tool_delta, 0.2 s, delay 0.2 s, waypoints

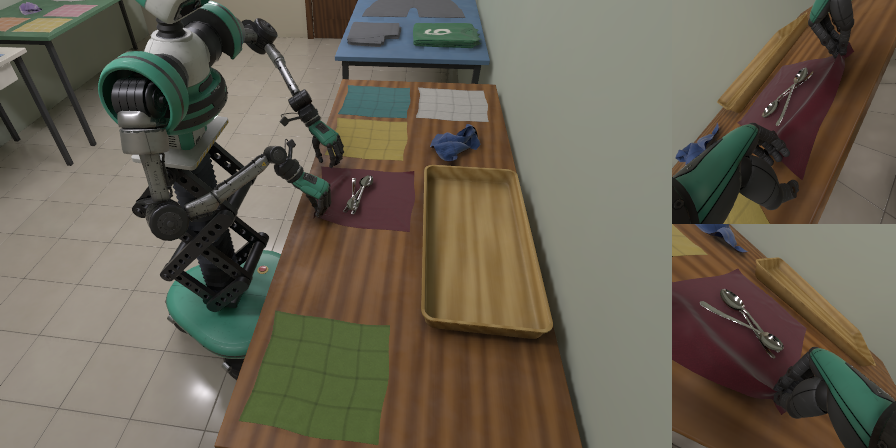R -78 865 1058, 4 100 0, 99 -4 -15, 0, tips 15 40 125, 21 50 126, 4 48 126, -13 47 122, -28 49 109. L -62 875 1323, 4 100 -3, -77 5 63, 35, tips 15 -22 124, 21 -72 125, 4 -72 125, -13 -73 122, -27 -75 110. Base. Camera 1680, -2 66 75, 100 3 0

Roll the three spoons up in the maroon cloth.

R500500500498500499500t503523490i498486494m501493496r500500500l500500500 L501500507500500498501t500500500i500500500m500500500r500501500l500500500 B500499500
